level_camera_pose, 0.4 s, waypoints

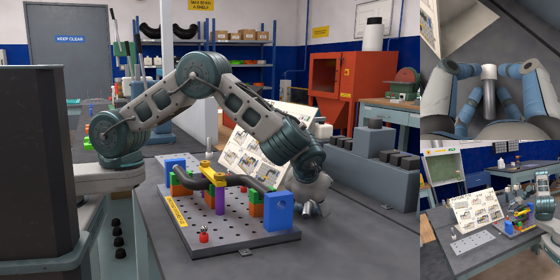R 266 370 885, 26 71 65, 47 50 -73, 45, tips 0 -32 157, 32 0 157, 0 32 157, -32 0 157. Base. Camera 401, 0 22 98, 100 1 0
R566592471526571565547550427045t500500500i500500500m500500500r500500500 B500500500

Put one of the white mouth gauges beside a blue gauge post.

R567592473516590540543530415071t500492500i509500500m500518500r482500500
